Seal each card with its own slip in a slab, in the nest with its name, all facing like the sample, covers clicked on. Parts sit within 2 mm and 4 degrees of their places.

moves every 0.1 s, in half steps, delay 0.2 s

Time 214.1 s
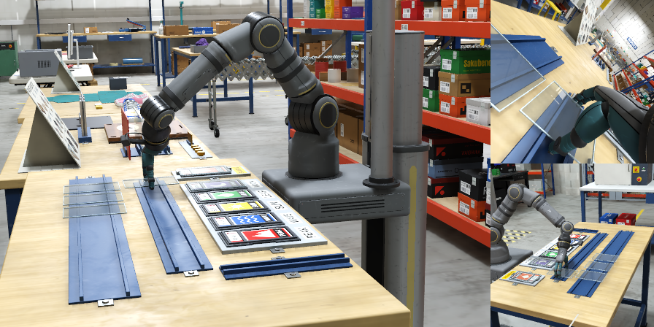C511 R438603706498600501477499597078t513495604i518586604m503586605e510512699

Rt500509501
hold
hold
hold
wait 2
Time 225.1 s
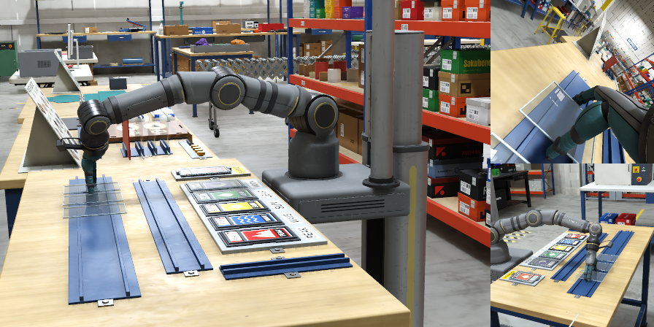C511 R404603694498600501477499597081t513490604i518588605m503588605e486544694

Rm500495500
Rm500495500
Rt500507502i500496501m500500501
Rt500510502i500495501
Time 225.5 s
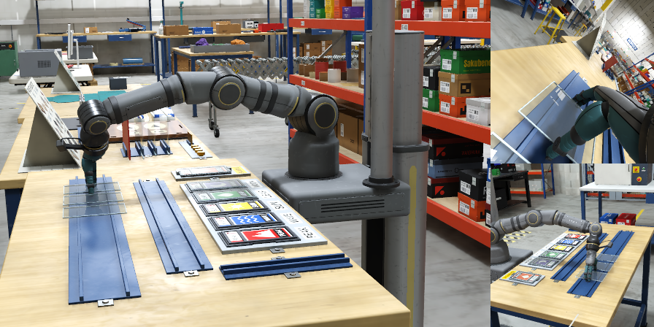C511 R404603694498600501477499597081t513490603i518586605m503584605e486544694

hold
Rt500507502m500498500
Rt500505501
hold
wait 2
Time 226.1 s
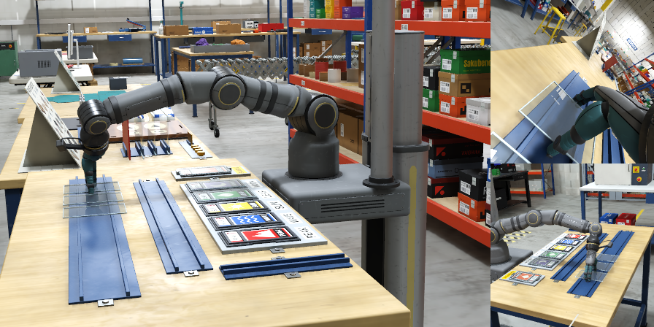C511 R404603694498600501477499597080t513493604i518585605m503585605e486544694

R501494502
R503486500
R513476494
R528468484
R553468470
R575472459
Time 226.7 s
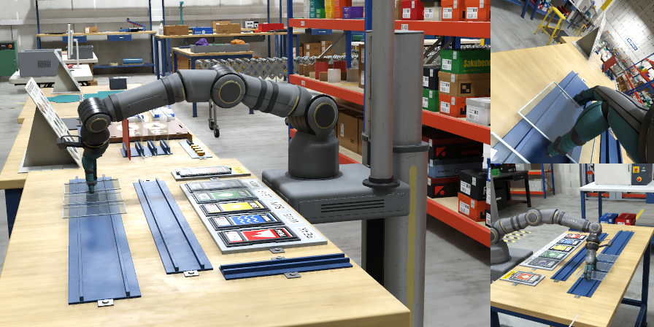C511 R404601693498600501477499597079t513493604i518585605m503584605e487542694

R595478447
R605482441
R609486437
R611490436
